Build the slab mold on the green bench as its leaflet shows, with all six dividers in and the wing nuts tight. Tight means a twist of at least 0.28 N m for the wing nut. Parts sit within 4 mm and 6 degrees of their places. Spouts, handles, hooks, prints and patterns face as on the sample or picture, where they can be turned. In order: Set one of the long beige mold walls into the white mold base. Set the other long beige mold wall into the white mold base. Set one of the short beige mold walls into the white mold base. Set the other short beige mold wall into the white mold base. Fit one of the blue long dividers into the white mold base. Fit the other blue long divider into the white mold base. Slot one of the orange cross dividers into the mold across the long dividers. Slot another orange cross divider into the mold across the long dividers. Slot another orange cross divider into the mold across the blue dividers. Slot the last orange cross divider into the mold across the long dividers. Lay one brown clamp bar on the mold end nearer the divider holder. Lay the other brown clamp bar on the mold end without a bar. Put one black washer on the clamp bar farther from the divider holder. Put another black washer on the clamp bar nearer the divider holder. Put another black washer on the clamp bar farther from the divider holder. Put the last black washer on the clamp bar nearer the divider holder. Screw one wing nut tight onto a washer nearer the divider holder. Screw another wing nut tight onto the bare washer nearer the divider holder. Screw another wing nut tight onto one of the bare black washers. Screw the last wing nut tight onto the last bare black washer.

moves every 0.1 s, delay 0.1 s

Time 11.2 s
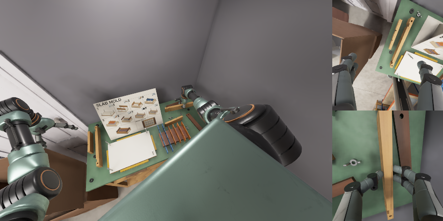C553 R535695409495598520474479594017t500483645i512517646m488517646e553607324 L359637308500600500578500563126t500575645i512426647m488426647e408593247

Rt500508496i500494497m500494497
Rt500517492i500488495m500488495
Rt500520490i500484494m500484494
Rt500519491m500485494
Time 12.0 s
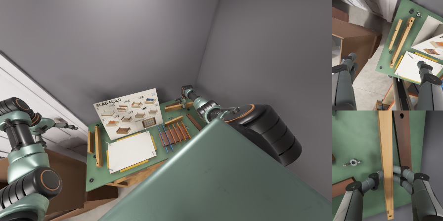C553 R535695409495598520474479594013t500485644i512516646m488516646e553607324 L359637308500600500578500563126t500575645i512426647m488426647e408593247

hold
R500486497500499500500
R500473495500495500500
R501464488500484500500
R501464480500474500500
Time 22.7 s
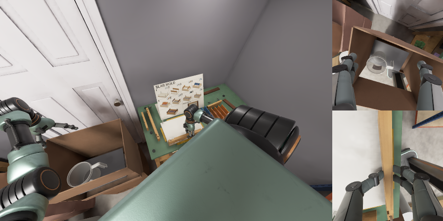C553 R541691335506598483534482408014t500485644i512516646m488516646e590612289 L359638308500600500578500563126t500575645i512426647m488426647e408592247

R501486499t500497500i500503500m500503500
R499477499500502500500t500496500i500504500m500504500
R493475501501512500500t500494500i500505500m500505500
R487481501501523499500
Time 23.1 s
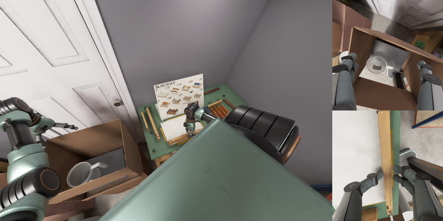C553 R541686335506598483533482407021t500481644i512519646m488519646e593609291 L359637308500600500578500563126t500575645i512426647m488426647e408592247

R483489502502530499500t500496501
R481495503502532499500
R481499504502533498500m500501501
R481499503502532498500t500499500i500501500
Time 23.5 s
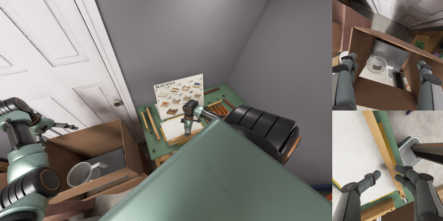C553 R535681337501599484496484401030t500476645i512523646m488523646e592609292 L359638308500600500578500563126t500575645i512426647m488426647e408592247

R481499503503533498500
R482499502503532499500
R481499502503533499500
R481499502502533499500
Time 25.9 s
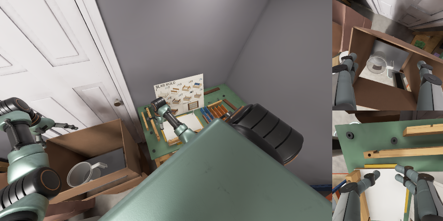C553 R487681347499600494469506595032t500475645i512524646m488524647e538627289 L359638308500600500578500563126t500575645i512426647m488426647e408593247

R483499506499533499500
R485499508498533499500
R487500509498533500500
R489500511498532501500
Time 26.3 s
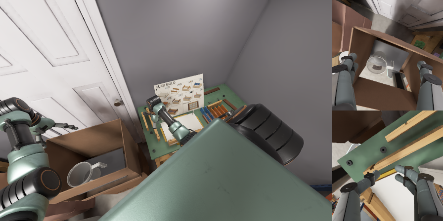C553 R480681350498600491516509598032t500475645i512524646m488524647e531626292 L359638308500600500578500563126t500575645i512426647m488426647e409593247

R490501513498533501500
R491501514498533501500
R493501515499532501500
R494501517499532502500
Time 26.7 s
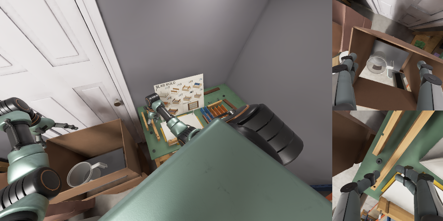C553 R476682355493599490558512581032t500475645i512524646m488524647e529623298 L359638308500600500578500563126t500575645i512426647m488426647e409593247

R495502516499531502500
R495502515499529502500
R497505510499521501500
R499508506499513501500
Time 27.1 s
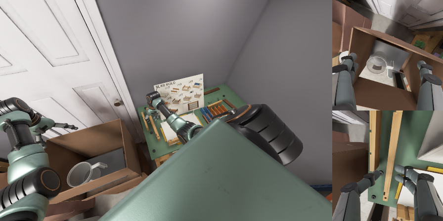C553 R473683362487599493586515548032t500475645i512524646m488524647e528621302 L359638308500600500578500563126t500575645i512426647m488426647e409593247

R500506502
hold
R500499499501500500500
hold
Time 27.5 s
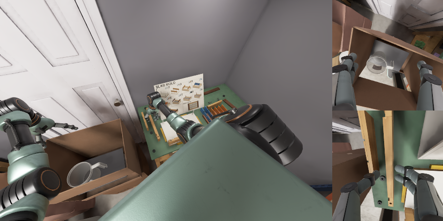C553 R472686364485599493591516538032t500475645i512524646m488524647e528621303 L359638308500600500578500563126t500575645i512426647m488426647e409593247

hold
R501506499
R501514499
R501519498
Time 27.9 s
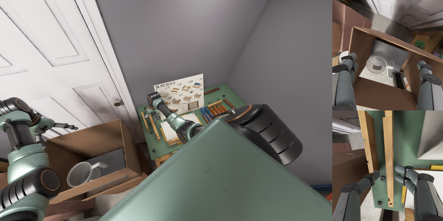C553 R472687364485599494591516538032t500475645i512524646m488524647e528621303 L359638308500600500578500563126t500575645i512426647m488426647e409593247

R500520499
R500517499
R500511499
R501505499
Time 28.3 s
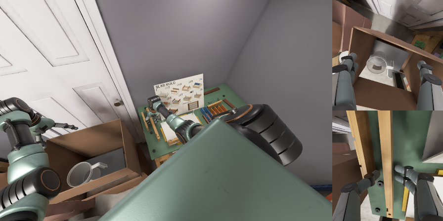C553 R472695364486599494591516538032t500475645i512524646m488524647e526620304 L359638308500600500578500563126t500575645i512426647m488426647e409593247

hold
hold
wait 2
Rt500504500i500497500m500495499
Rt500511500i500489500m500489499
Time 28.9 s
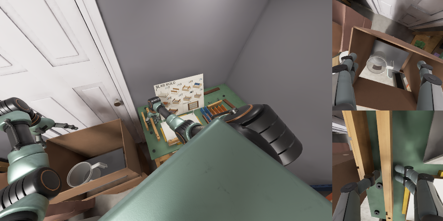C553 R472697364485599494591516538032t500475645i512524646m488524647e526620304 L359638308500600500578500563126t500575645i512426647m488426647e409593247

Rt500511500m500492499
Rt500505498i500496499
Rt500511495i500492497m500490497
Rt500519491i500487494m500484494
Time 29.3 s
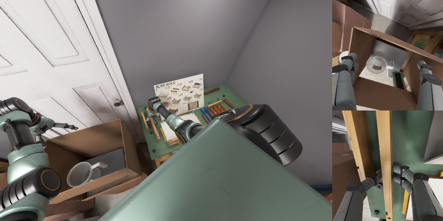C553 R472696364486599494591516538017t500483646i512516647m488516646e526620304 L359638308500600500578500563126t500575645i512426647m488426647e409593247

Rt500519491i500485494m500483493
Rt500519491i500485494m500483493
hold
Rt500518492
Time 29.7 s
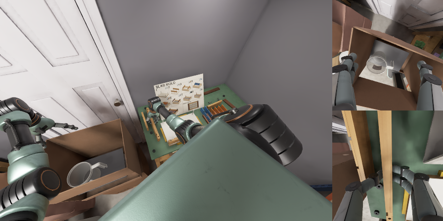C553 R472697364486599494591516538013t500485644i512516646m488515646e526620304 L359638308500600500578500563126t500575645i512426647m488426647e409593247

hold
R500496499
R500487499
R501475499500498500500
R501459499500491500500
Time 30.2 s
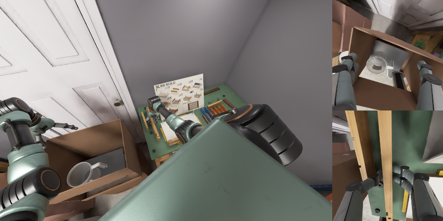C553 R472694364486599494591516538013t500485644i512516646m488515646e526620304 L359638308500600500578500563126t500575645i512426647m488426647e409593247

R501449498500483500500
R504447499500475499500
R509451500500470499500
R519462503500467499500
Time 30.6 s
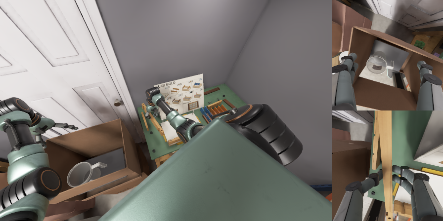C553 R473674364488599491578515561013t500485644i512516646m488515646e528620304 L359638308500600500578500563126t500575645i512426647m488426647e409593247

R531474506500467500500
R543487509500467500500
R551495511500468500500
R555498512500467500500
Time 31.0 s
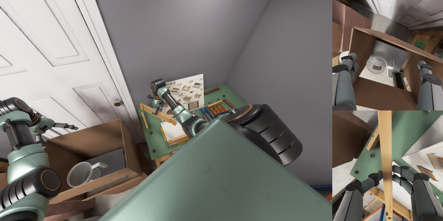C553 R487665367494599487542514589013t500485644i512516646m488515646e535619309 L359638308500600500578500563126t500575645i512426647m488426647e409593247

R556499511501467500500m500482492
R555499511501467500500
R553499511500468499500
R552500511500469499500
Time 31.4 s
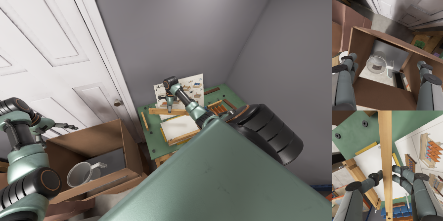C553 R509666372500599487497513599013t500485644i512516646m488515646e552616313 L359637308500600500578500563126t500575645i512426647m488426647e408593247

R546503509501472499500
R531509505501481500500
R515513501500491500500
R504510499500497500500
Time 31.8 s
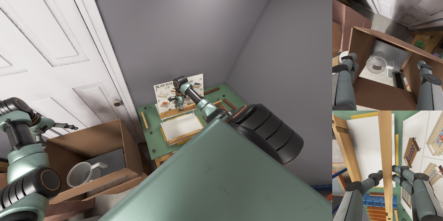C553 R525669375505599488465513593013t500485644i512516646m488515646e564612315 L359637308500600500578500563126t500575645i512426647m488426647e408593247

hold
hold
hold
hold
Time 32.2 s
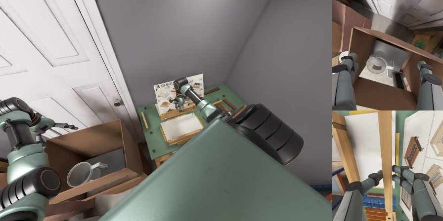C553 R526671376505599488464513592013t500485644i512516646m488515646e565613314 L359638308500600500578500563126t500575645i512426647m488426647e408593247

hold
hold
R500498498
hold
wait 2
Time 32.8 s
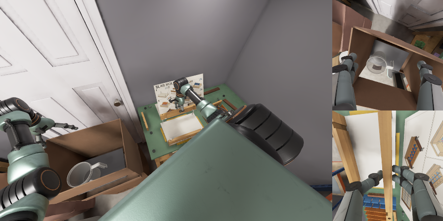C553 R526671375505599488464513592013t500485644i512516646m488515646e565613314 L359638308500600500578500563126t500575645i512426647m488426647e408593247

R500499499
R500501499
R500502499
R500503498
R500503498
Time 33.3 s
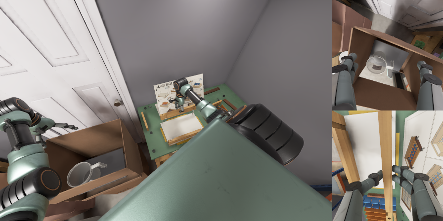C553 R526671376505599488464513592013t500485644i512516646m488515646e564613314 L359637308500600500578500563126t500575645i512426647m488426647e408593247

R500503498
R500498498
hold
hold
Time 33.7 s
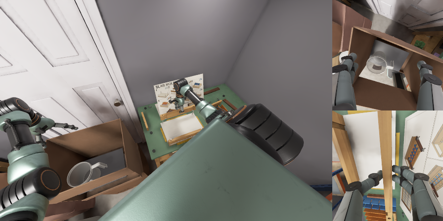C553 R526672376505599488464513592013t500485644i512515646m488515646e564613314 L359637308500600500578500563126t500575645i512426647m488426647e408593247

hold
Rt500517493i500485494m500481492
hold
hold
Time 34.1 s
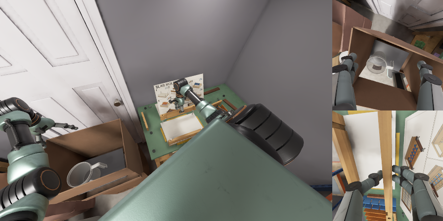C553 R526672375505599488464513592013t500485644i512515646m488515646e564613314 L359637308500600500578500563126t500575645i512426647m488426647e408593247

R501497499
R501495500
R500495500
R500496499
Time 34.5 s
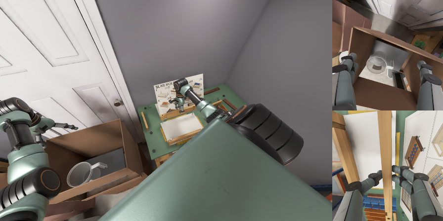C553 R526672376505599488464513592013t500484645i512515646m488514646e564613314 L359637308500600500578500563126t500575645i512426647m488426647e408593247

hold
hold
hold
R500500499
R500502499
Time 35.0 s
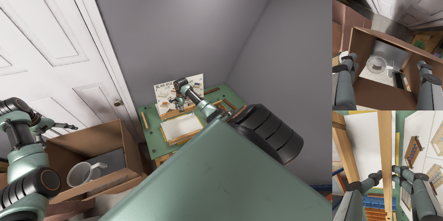C553 R526671376505599488464513592013t500484645i512515646m488514646e564613314 L359637308500600500578500563126t500575645i512426647m488426647e408593247

R499503499
R499504498501500501500
R500498498500500500500
R501498498500500500500
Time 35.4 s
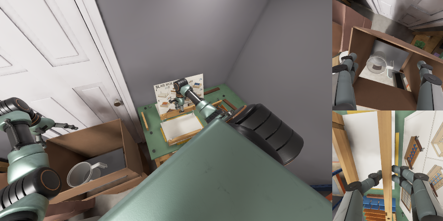C553 R526672376504599489464512593013t500484645i512515645m488514646e564613314 L359638308500600500578500563126t500575645i512426647m488426647e408593247

hold
R500499499
hold
hold
hold
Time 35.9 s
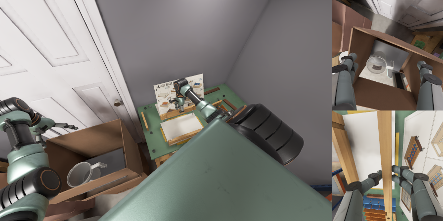C553 R526672376505599488464513592013t500484645i512515645m488514646e564613314 L359637308500600500578500563126t500575645i512426647m488426647e408593247

hold
R500499499
R500500499
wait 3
R500499498
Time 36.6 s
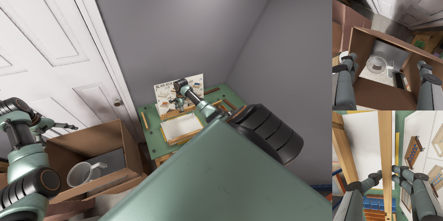C553 R526673376505599488464513592013t500484645i512515645m488514646e564613314 L359638308500600500578500563126t500575645i512426647m488426647e408593247

R500500498
hold
R500500499
R500500499
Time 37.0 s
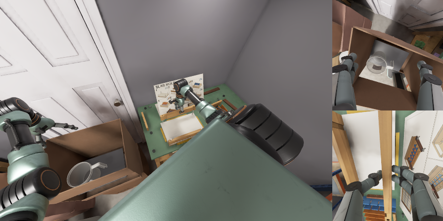C553 R526673376505599488464513592013t500484645i512515645m488514646e564613314 L359637308500600500578500563126t500575645i512426647m488426647e408593247

R501500499
R501500499
hold
hold
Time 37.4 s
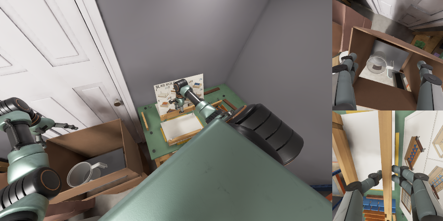C553 R526674376505599488464513592013t500484645i512515645m488514646e564613314 L359638308500600500578500563126t500575645i512426647m488426647e408593247

hold
R501500498
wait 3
R501500499
hold
R501500499
R500501499
hold
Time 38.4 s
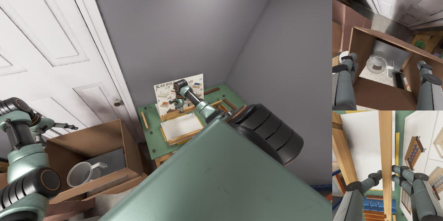C553 R526674376505599488464513592013t500484645i512515645m488514646e564613314 L359638308500600500578500563126t500575645i512426647m488426647e409593247

R501501499
R501501499
R500501499
R500501499
